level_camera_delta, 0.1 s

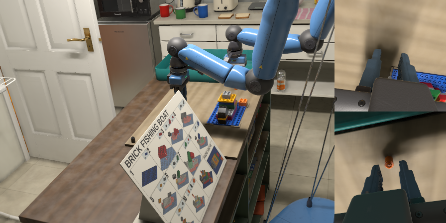R 237 739 1649, 1 100 -1, 93 -1 -36, 30. L -21 675 1362, -3 100 2, 37 -1 93, 30. Base. Camera 1657, -5 46 88, 99 11 0

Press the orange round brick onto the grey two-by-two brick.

R500503501500500501500 L442505474498500498500 B500500500
